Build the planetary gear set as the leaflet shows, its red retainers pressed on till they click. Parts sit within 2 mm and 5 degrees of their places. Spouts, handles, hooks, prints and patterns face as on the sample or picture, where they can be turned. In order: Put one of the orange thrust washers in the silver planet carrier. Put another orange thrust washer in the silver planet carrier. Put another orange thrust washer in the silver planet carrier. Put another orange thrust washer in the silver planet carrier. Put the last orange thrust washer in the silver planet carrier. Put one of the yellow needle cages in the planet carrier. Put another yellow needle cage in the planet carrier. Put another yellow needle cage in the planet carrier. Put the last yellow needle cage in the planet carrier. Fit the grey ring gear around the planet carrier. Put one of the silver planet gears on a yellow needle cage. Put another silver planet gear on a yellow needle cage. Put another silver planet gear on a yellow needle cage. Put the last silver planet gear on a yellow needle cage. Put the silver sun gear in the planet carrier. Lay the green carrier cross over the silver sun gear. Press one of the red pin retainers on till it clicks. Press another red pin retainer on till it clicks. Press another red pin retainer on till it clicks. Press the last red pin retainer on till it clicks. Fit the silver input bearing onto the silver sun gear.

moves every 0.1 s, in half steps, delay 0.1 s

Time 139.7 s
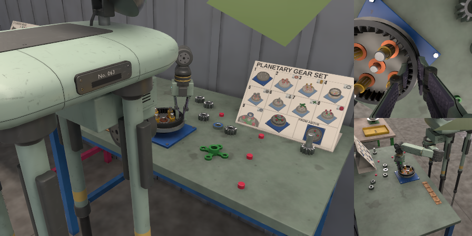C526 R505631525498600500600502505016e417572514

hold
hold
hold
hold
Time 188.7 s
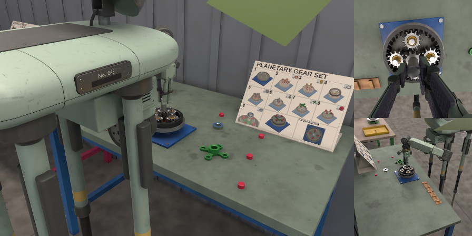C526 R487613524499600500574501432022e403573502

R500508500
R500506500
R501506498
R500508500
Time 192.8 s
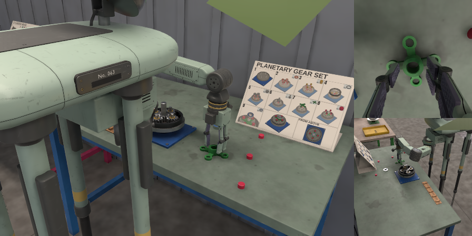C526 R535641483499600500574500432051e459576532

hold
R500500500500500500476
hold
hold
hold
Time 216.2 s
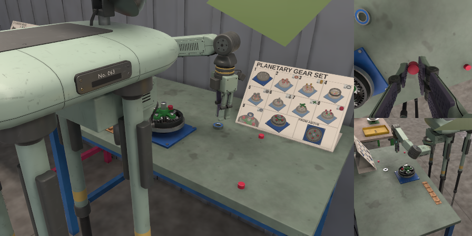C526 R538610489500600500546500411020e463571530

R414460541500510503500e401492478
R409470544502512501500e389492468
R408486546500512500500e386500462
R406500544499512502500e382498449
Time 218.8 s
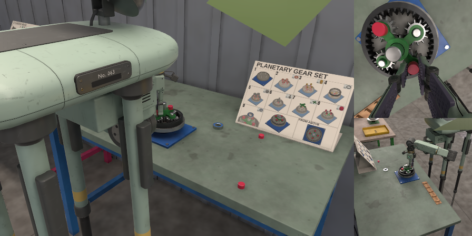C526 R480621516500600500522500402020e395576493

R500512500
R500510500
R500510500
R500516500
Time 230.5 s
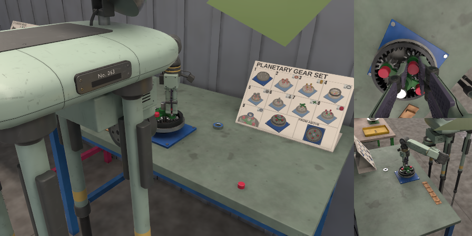C526 R496620518500600500488500401020e408578510

R500510500
R500510500
R500510500
R500510500
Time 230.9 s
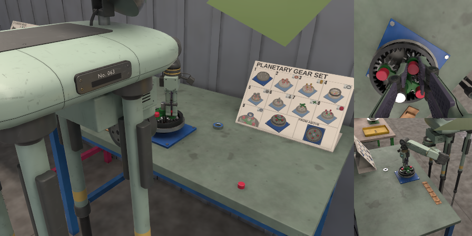C526 R496622518500600500488500401020e408579510

R500512500
R500516500
R500520500
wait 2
R500524500
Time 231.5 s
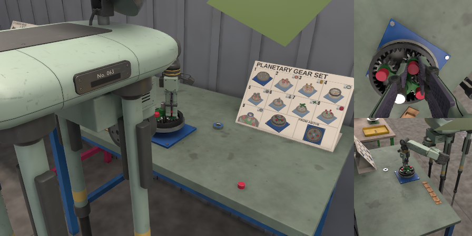C526 R496622518501600500488500401020e407580510

R500526500
R500528500
R500530500499502502500
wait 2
R500516500
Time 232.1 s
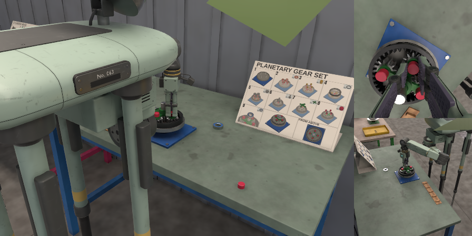C526 R496623518500600500488500401020e408580510

R500506500
R500502500
R500498500
hold
R500496500
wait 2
R500500500
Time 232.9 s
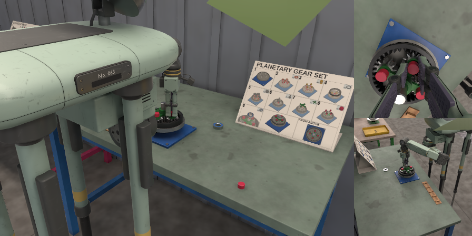C526 R496623518500600500487500401020e408580510

hold
hold
hold
R500500500500500500510
R500500500500500500504
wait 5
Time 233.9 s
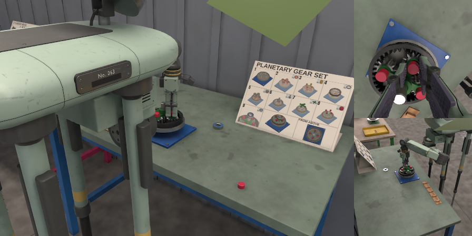C526 R496623518500600500487500401024e408580510

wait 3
R500494500
hold
R500496500
hold
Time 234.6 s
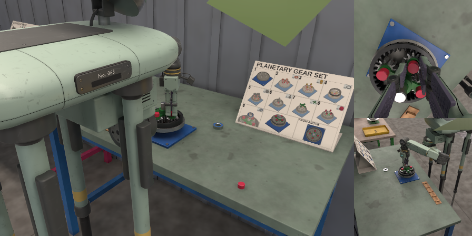C526 R496622518500600500487500401024e408579510

hold
R501482498500500500509
R505464494
R521460468500504500500
R539468441500506500500
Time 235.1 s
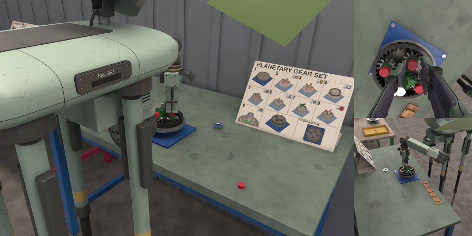C526 R497617517500600500487500401032e408577510

R550488424500508500500
R556504417500508500500
R558516411500508500500
R560520409500508500500e580474538
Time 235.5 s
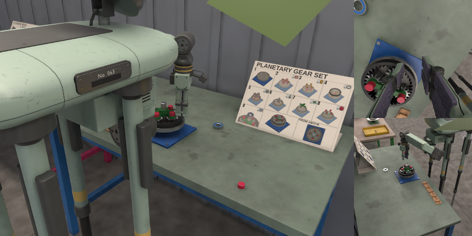C526 R508615500500600501481501402033e418569514

R558522411498508499500e597494549
R560520412498508499500e615510556
R560520412498506499500e630518553
R560520412498506499500e636514543
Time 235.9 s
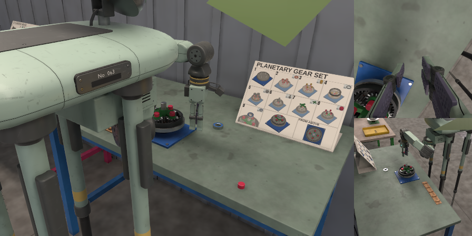C526 R520619481500600501476501403033e438566523

R557522412498508499500e642516529
R557522412498508499500e643506512
R558520411498508499500e648512500
R559518414498508499500e641510487
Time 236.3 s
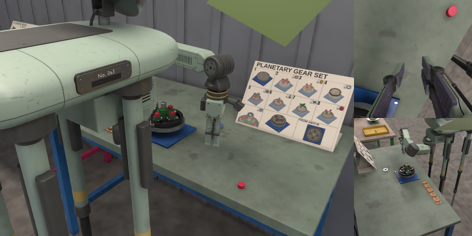C526 R532624463500600501471501404033e469568529

R560522412498508499500e644522477
R557524415498508499500e630516465
R554528420498508499500e611504457
R550532427498506499500e591498453
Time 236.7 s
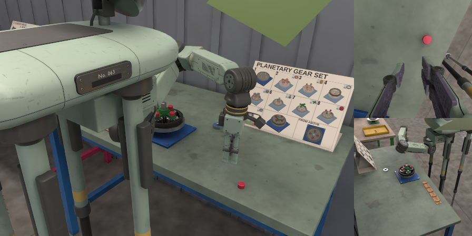C526 R545628444499600501465500406033e499571524

R535538451498504499500
R520538473
R508526491498502499500
R501512498
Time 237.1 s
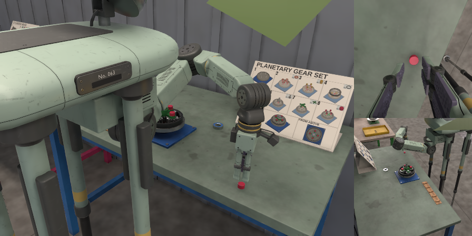C526 R551636435499600500463500407033e513571517

hold
hold
R502500501
hold
hold
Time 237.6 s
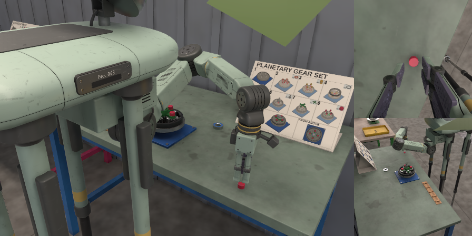C526 R551637435500600500462500407033e514572517

hold
R500502500
hold
R500502500
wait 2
R498510499
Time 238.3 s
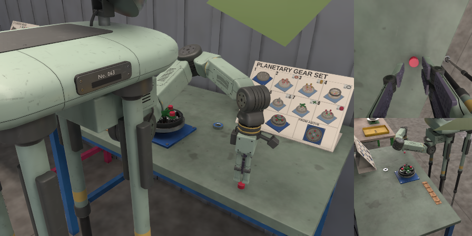C526 R551637435500600500462500407033e514572517

R498522499
R498528499
R498530499
R500526500
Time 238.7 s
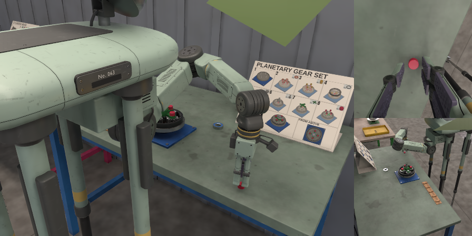C526 R551641435500600500462500407033e514573517

R500520500
R500512500
hold
hold
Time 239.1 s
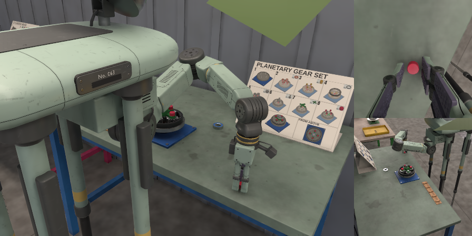C526 R551645435500600500462500408033e515575517

R500498500500500500476
hold
hold
hold
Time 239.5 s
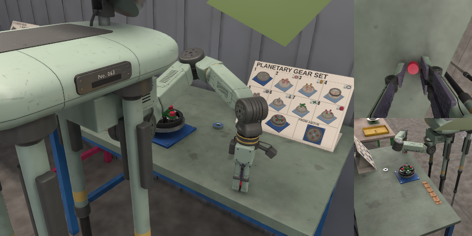C526 R551645435500600500462500408025e515575517

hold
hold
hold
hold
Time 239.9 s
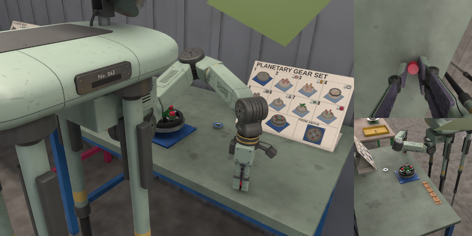C526 R551645435500600500462500407020e515575517

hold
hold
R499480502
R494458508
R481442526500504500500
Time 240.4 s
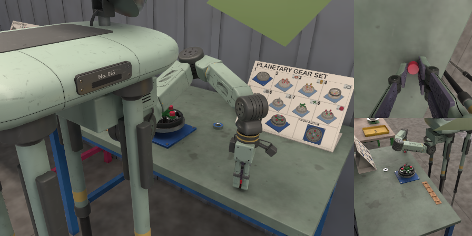C526 R551642435500600500462500407020e515574517

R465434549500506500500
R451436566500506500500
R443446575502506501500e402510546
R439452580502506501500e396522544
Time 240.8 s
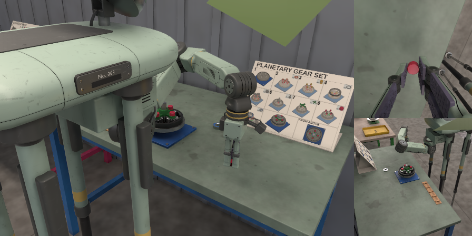C526 R542629446501600500459500409021e501571524

R438454584502506501500e390526539
R437456585502506501500e386524530
R435458584502506504500e374506515
R437462583500506503500e361490499
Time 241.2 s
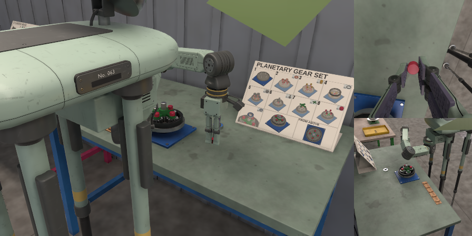C526 R529619463501600500455500411020e477577532

R436462587502508501500e345476480
R436468587502508501500e352486471
R434472588502506501500e357492459
R436478587500506503500e363488446
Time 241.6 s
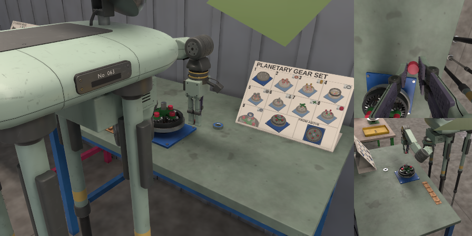C526 R516612481501600500450500413020e446575529

R434484588502506501500e373482431
R432488592502506501500e382488426
R433494590502506501500e403494430
R434498588502506501500e422502438
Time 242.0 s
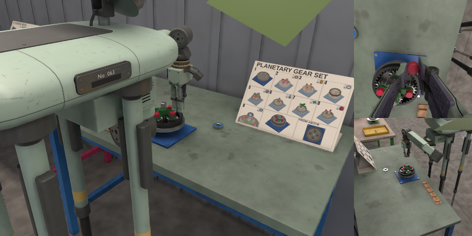C526 R502608500500600500446500416020e418573516

R432498592502506501500e432500438
R432500592500506500500e443492437
R433504590502506501500e455494447
R438518584503506500500e466498456
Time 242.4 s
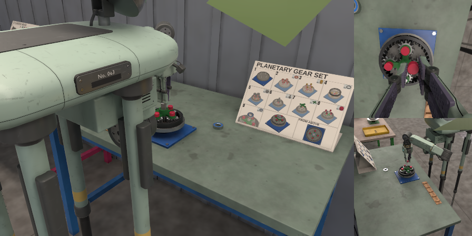C526 R487608519500600499442500418020e404573503

R448532572503506500500e474500465
R469542544e483508483
R492546516e491516498
R500536503
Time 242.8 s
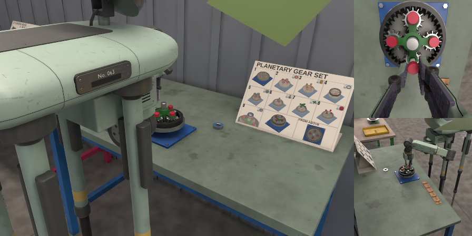C526 R478615531500600500440500420020e397574496

R502520501
hold
R501504498
hold
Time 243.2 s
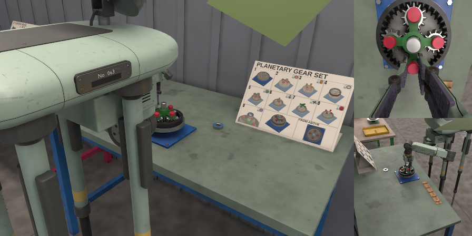C526 R478619531500600501440501420020e397576496

R500500500
hold
hold
R500504500
R500506500
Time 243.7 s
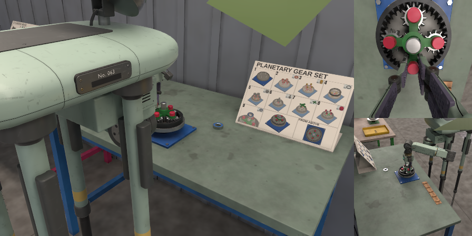C526 R478619531500600501440501420020e397576496

R500508500
R500508500
R500510500
R500510500
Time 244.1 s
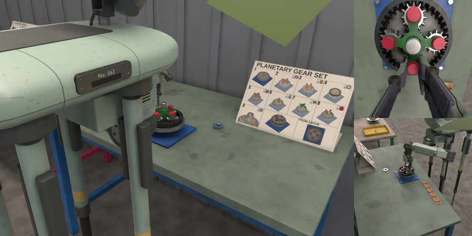C526 R478621531500600501440501420020e397577496

R500510500
R500512500
R500510500
R500514500
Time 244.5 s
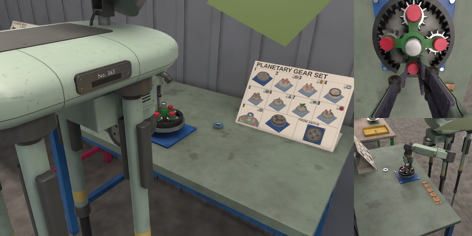C526 R478622531500600501440501420020e396577496

R500518500
R500522500
R500526500
R500528500
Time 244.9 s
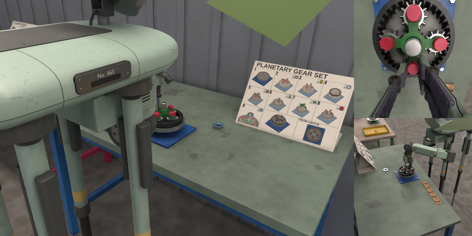C526 R478622531501600501440501420020e396578496

R500530500
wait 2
R499516502
R499508502
R500502500
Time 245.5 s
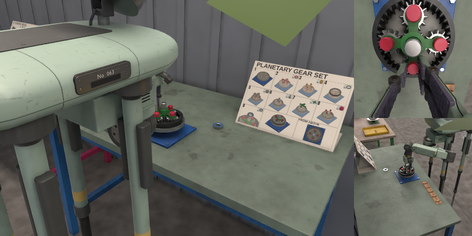C526 R478623531501600501440501420020e396578496

R500498500
hold
hold
R499498502500500500510
R499498502500500500505
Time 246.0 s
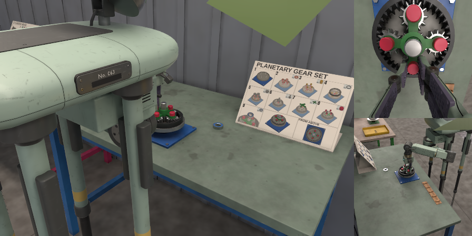C526 R478623531500600500440500420020e396578496

hold
hold
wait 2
R503480500500500500532
R508456499
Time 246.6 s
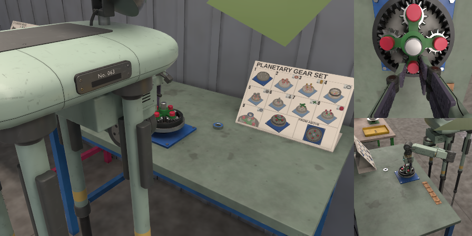C526 R478622531500600500440500420025e396578496

R530440501
R557436503
R581440505
R596452504e580464561
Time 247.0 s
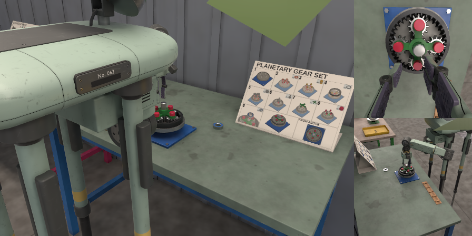C526 R485611531500600501440501420046e402571500

R603472505e587486570
R609488507e591488565
R609510507
R603530505
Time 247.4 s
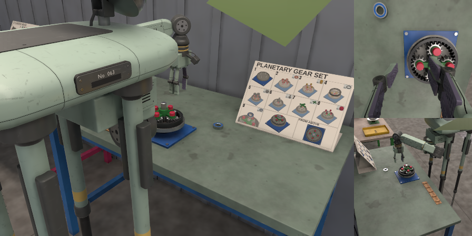C526 R506604533500600500440500420057e421565514

R597550505
R591564506
R584572505
R577576504e568546541
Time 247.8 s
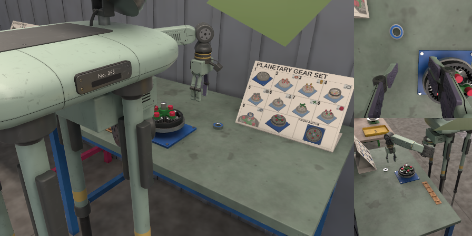C526 R527613534499600500440500420057e439565523

R571580505e562564541
R561580504e556558533
R541568503
R522554502
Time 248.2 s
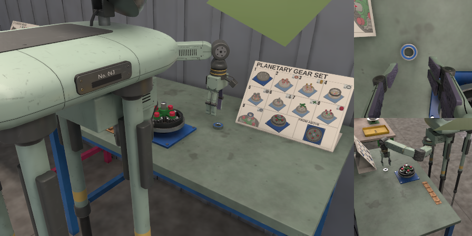C526 R543629535499600500440500420057e453575531

R507534501
hold
R500502500
hold
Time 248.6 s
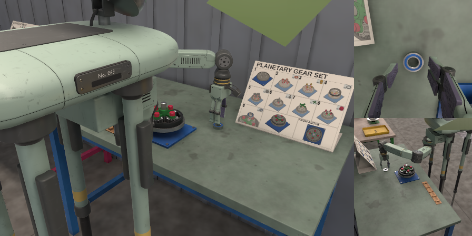C526 R545637535500600500440500420057e455579532

hold
R499512502
R499522502
R500530500
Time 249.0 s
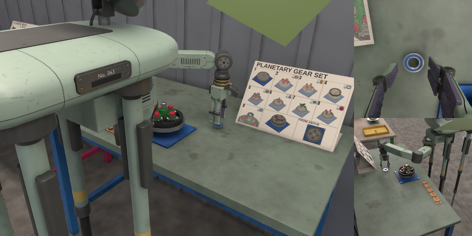C526 R545638535500600501440500420057e455579532

R498530499
R498526499
R500520500
hold
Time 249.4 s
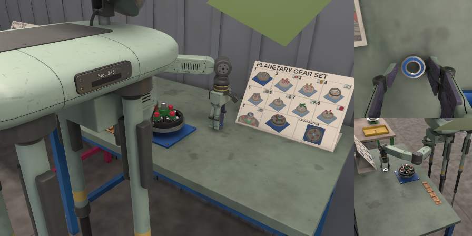C526 R545644535500600500440500420057e455582533

hold
R500500500500500500475
hold
hold
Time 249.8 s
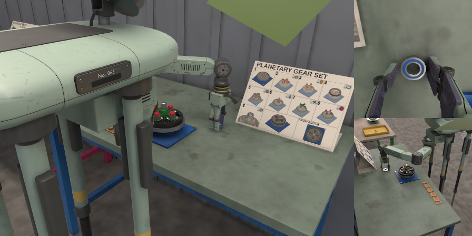C526 R545645535500600500440500420053e455583533

hold
hold
hold
hold
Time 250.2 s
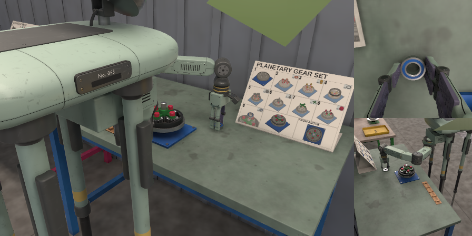C526 R545645535500600500440500420045e455583533

hold
R497480500
R493460499
R473440495
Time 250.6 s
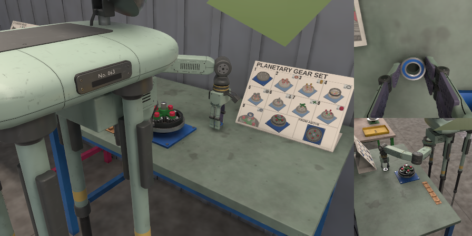C526 R545642535500600500440500420044e455582533

R451430490
R429432488
R418438486
R412444484
